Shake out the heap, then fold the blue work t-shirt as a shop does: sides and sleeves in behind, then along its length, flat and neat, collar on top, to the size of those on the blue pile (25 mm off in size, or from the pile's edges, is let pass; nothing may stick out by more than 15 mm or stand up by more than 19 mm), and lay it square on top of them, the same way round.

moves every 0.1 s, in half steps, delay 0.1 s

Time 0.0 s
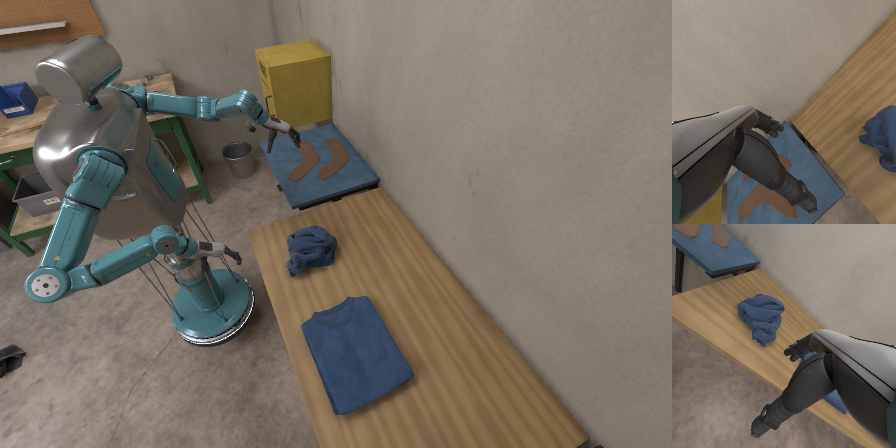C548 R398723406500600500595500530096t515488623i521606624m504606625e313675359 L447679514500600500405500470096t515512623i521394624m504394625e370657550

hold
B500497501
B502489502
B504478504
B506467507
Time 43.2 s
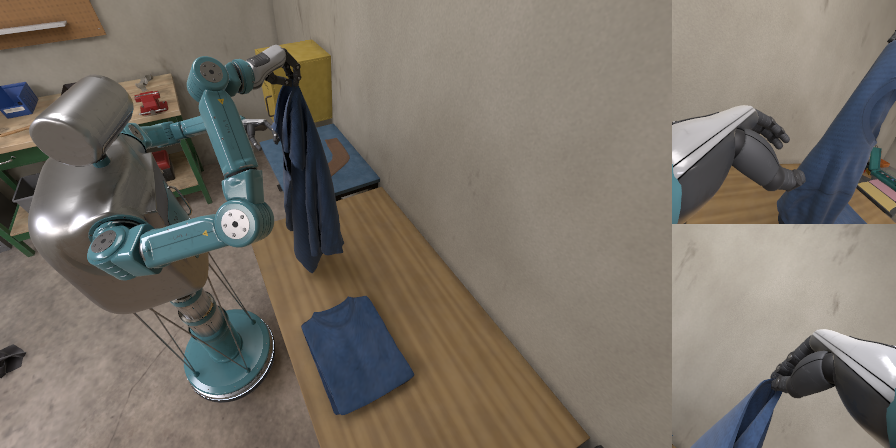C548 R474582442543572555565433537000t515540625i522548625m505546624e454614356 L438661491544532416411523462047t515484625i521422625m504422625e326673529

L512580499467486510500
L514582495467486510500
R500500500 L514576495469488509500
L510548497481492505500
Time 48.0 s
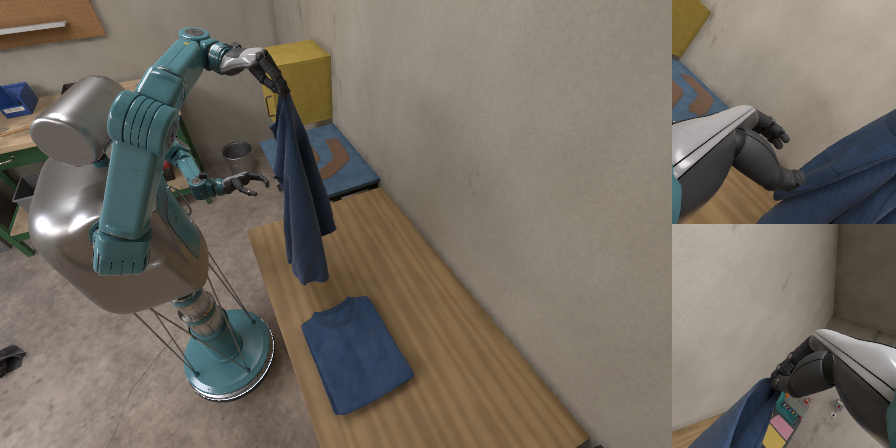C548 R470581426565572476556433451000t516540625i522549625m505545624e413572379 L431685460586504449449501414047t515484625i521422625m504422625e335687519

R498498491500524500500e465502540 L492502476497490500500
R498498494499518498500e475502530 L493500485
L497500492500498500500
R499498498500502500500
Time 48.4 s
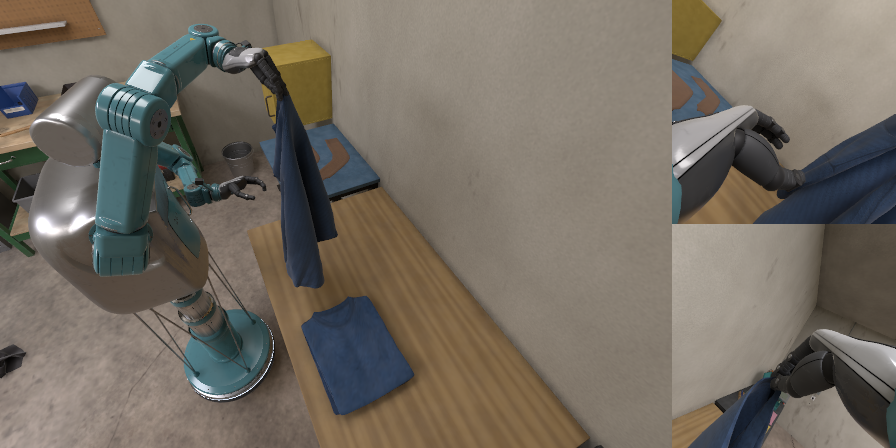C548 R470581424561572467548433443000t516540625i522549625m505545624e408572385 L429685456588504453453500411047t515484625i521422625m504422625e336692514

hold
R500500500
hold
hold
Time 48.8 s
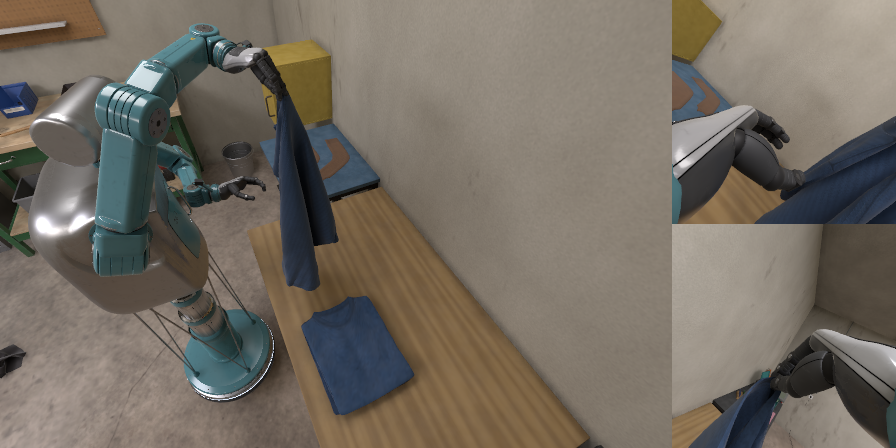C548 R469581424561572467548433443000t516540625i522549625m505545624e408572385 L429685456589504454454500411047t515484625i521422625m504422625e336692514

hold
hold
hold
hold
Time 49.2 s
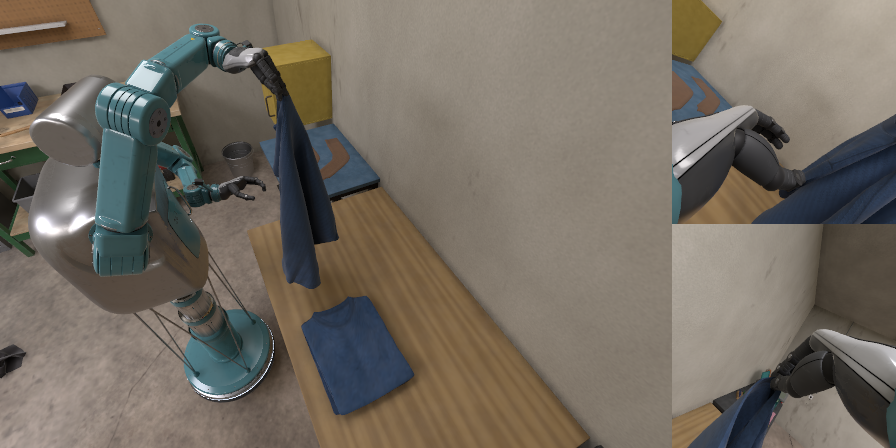C548 R469581424561572467548433443000t516540625i522549625m505545624e408572385 L429685456589504454454500411047t515484625i521422625m504422625e336692514

hold
hold
hold
hold
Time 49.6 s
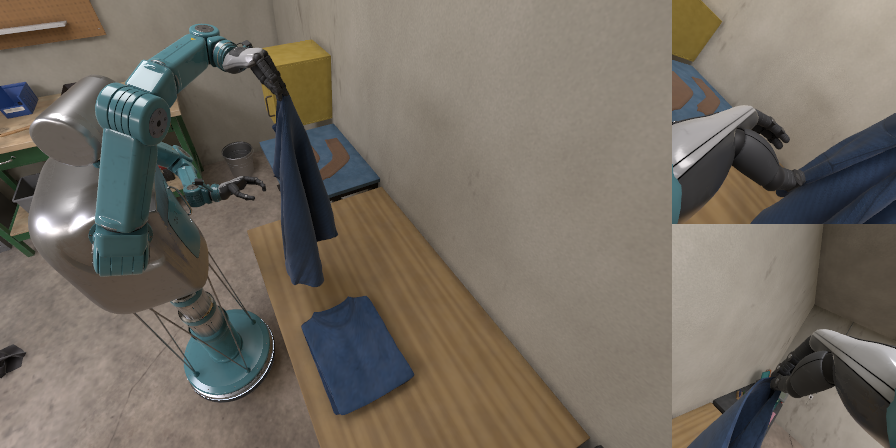C548 R469581424561572467548433443000t516540625i522549625m505545624e408572385 L429685456589504454454500411047t515484625i521422625m504422625e336692514

hold
hold
hold
hold
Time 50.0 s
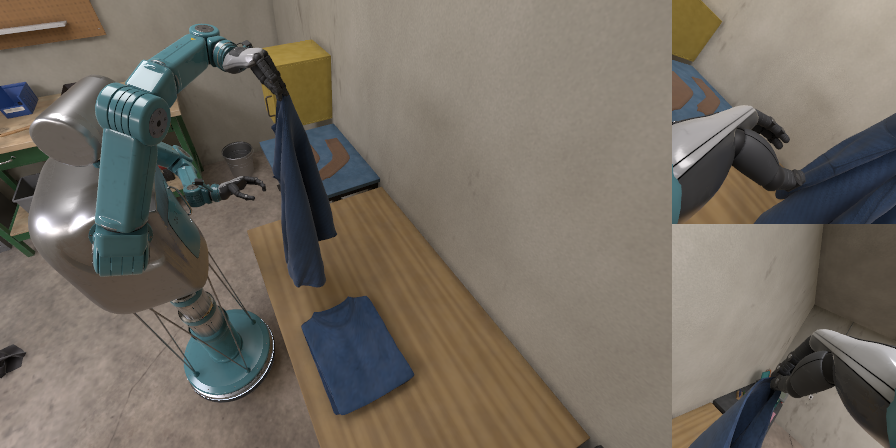C548 R469581424561572467548433443000t516540625i522549625m505545624e408572385 L429685456589504454454500411047t515484625i521422625m504422625e336692514

hold
hold
hold
hold
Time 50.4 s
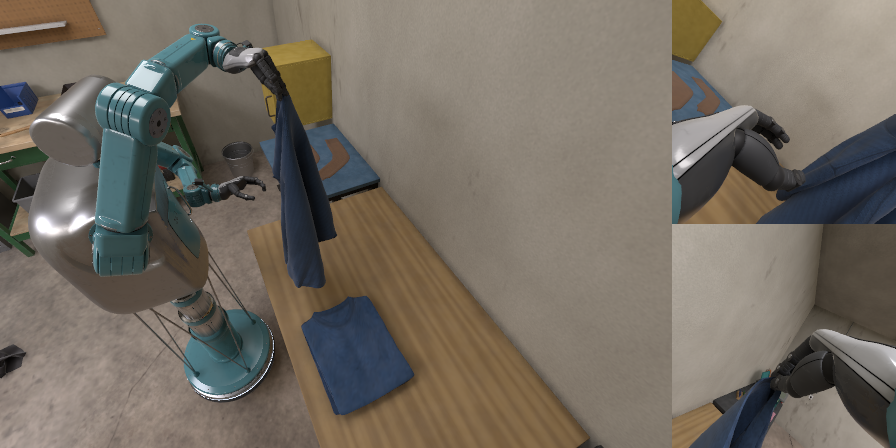C548 R469581424561572467548433443000t516540625i522549625m505545624e408572385 L429685456589504454454500411047t515484625i521422625m504422625e336692514

hold
hold
hold
hold
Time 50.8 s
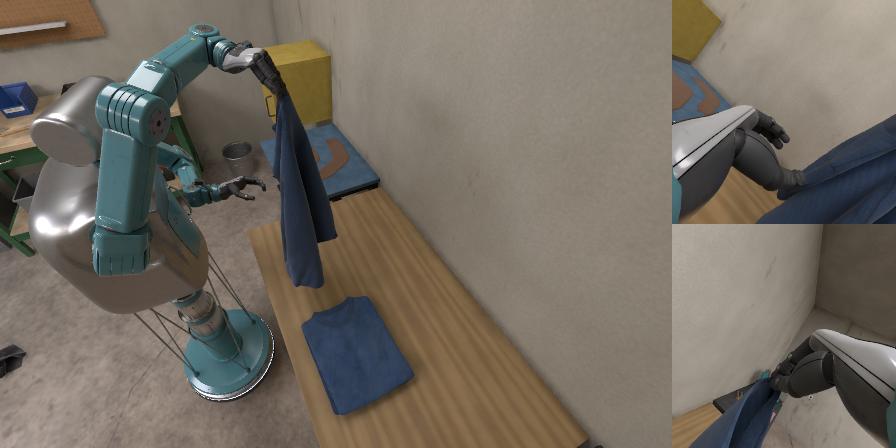C548 R469581424561572467548433443000t516540625i522549625m505545624e408572385 L429685456589504454454500411047t515484625i521422625m504422625e336692514

hold
hold
hold
hold
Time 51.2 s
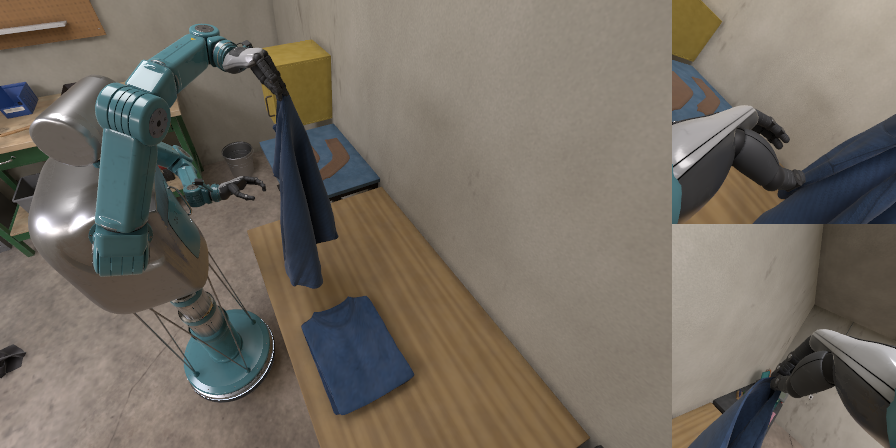C548 R469581424561572467548433443000t516540625i522549625m505545624e408572385 L429685456589504454454500411047t515484625i521422625m504422625e336692514

hold
hold
hold
hold
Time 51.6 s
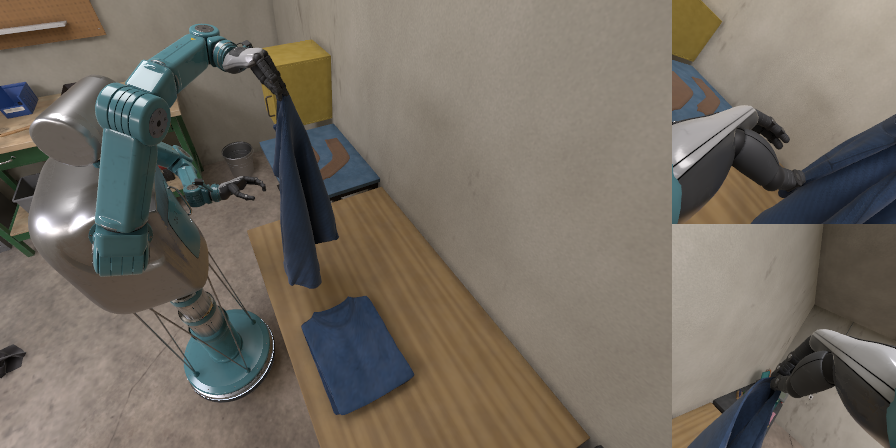C548 R469581424561572467548433443000t516540625i522549625m505545624e408572385 L429685456589504454454500411047t515484625i521422625m504422625e336692514

hold
hold
hold
hold
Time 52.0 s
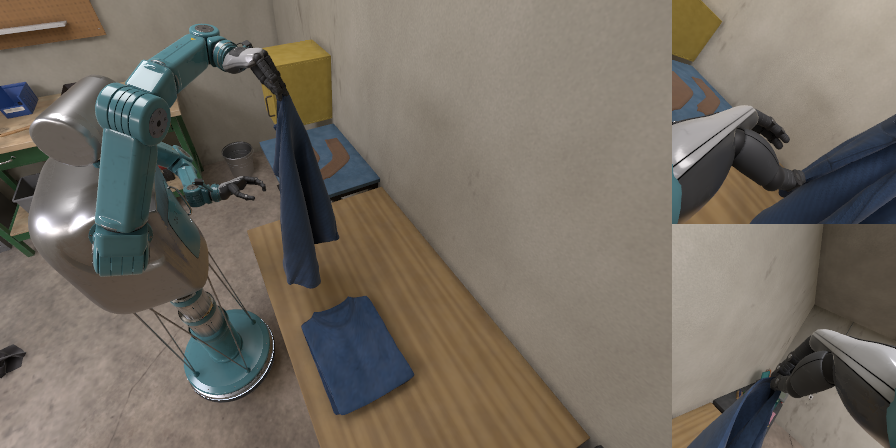C548 R469581424561572467548433443000t516540625i522549625m505545624e408572385 L429685456589504454454500411047t515484625i521422625m504422625e336692514

L517496489499494498500t500498500i500502500m500502500
L533492477499490498500t500497500m500501500
L541488471500488497500t501487498i500508499m500504499
L539488472499488496500t500499500i500500501m499500500
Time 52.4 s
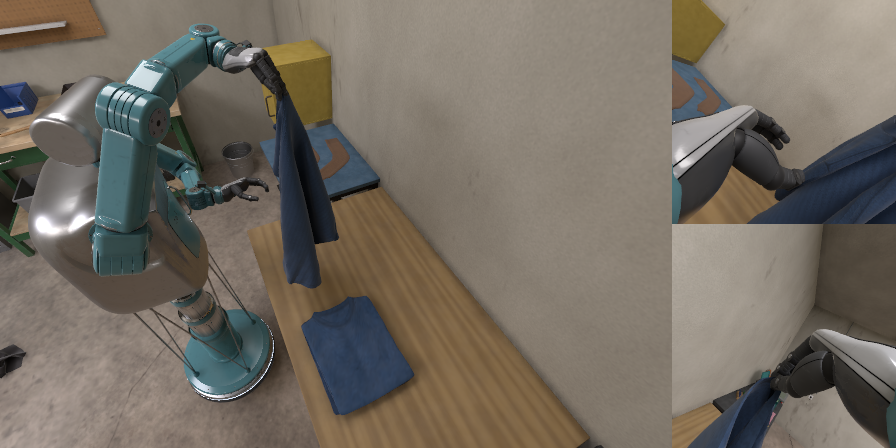C548 R469581424561572467548433443000t516540625i522549625m505545624e408572385 L435684452591502459459500409040t515480624i521425625m504424625e343697507

L540490474498488497500t500491498i500506499m500504499
L537490476499490498500t499504501i500499501m500501501
L523494485
L508498494500498500500t500505501
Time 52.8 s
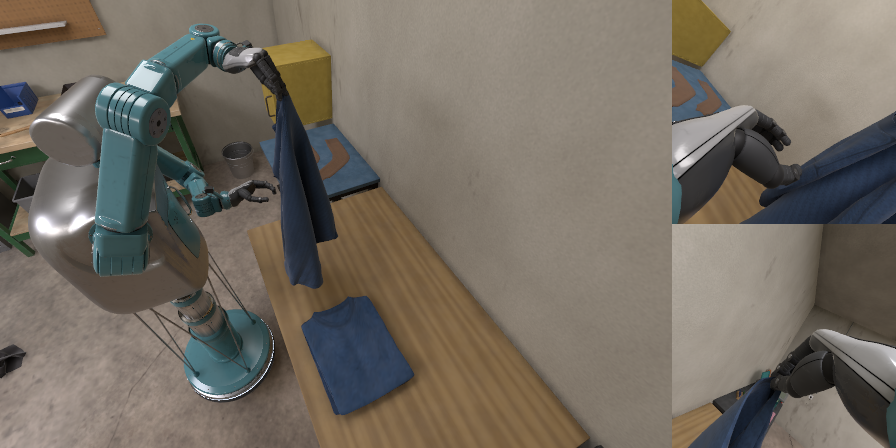C548 R470581424561572467548433443000t516540625i522549625m505545624e408572385 L442682448594500465465500406037t515478624i521427626m504426625e351701498

Li500499500
hold
hold
hold
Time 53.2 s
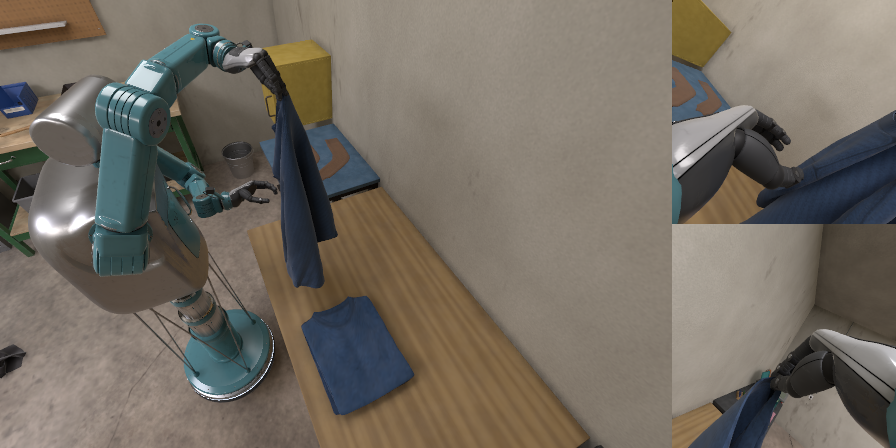C548 R469581424561572467548433443000t516540625i522549625m505545624e408572385 L442682448594500465465500406040t515480625i521426626m504426626e351701498

hold
hold
hold
hold
hold
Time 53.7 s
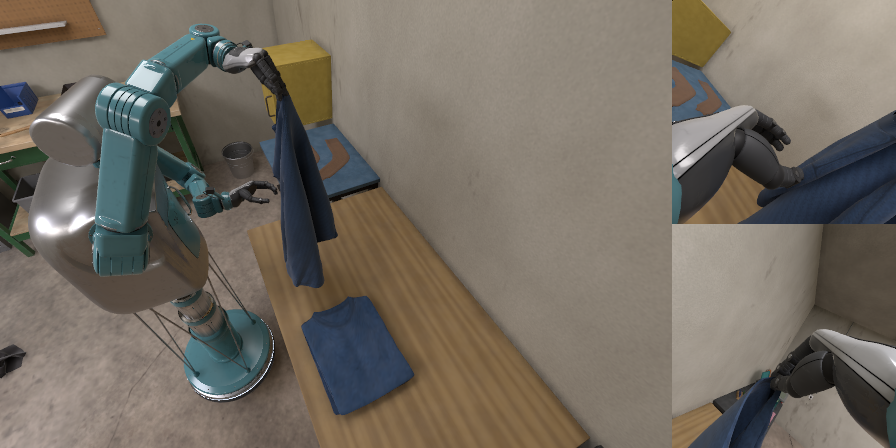C548 R469581424561572467548433443000t516540625i522549625m505545624e408572385 L442682448594500465465500406040t515480625i521426626m504426626e351701498

hold
hold
hold
hold
